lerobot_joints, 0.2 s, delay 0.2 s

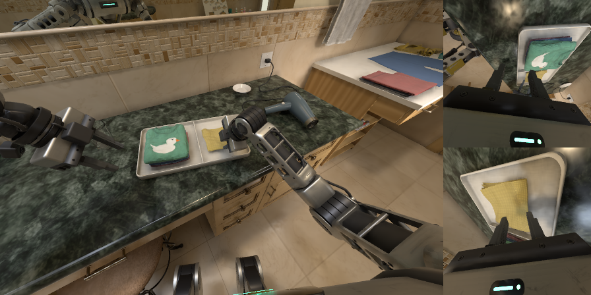R joints 31 14 -35 102 21 -85 -63, 522 -62 51, 52 24 -82, -81 -16 -56, 39. L joints 35 68 -25 126 -90 84 132, 382 231 167, 21 -41 -89, 97 -3 25, 49. Torso joints 345. Base. Head -6 48. Camera 118 -8 462, 67 -7 -74, -10 -99 0
{"right_j1.pos": 30.7, "right_j2.pos": 13.5, "right_j3.pos": -35.0, "right_j4.pos": 102.2, "right_j5.pos": 21.3, "right_j6.pos": -84.8, "right_j7.pos": -62.9, "right_grip.pos": 36, "left_j1.pos": 34.7, "left_j2.pos": 68.0, "left_j3.pos": -24.6, "left_j4.pos": 125.9, "left_j5.pos": -90.3, "left_j6.pos": 83.7, "left_j7.pos": 131.8, "left_grip.pos": 45, "t1.pos": 345.3, "forward.pos": 0.0, "left.pos": 0.0, "turn_left.pos": 0.0, "pan.pos": -5.9, "tilt.pos": 47.9}

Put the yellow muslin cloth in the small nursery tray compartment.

{"right_j1.pos": 32.7, "right_j2.pos": 13.2, "right_j3.pos": -34.8, "right_j4.pos": 103.3, "right_j5.pos": 21.9, "right_j6.pos": -88.0, "right_j7.pos": -62.5, "right_grip.pos": 36, "left_j1.pos": 34.7, "left_j2.pos": 68.0, "left_j3.pos": -24.6, "left_j4.pos": 125.9, "left_j5.pos": -90.3, "left_j6.pos": 83.7, "left_j7.pos": 131.8, "left_grip.pos": 45, "t1.pos": 345.3, "forward.pos": 0.0, "left.pos": 0.0, "turn_left.pos": 0.0, "pan.pos": -5.9, "tilt.pos": 47.9}
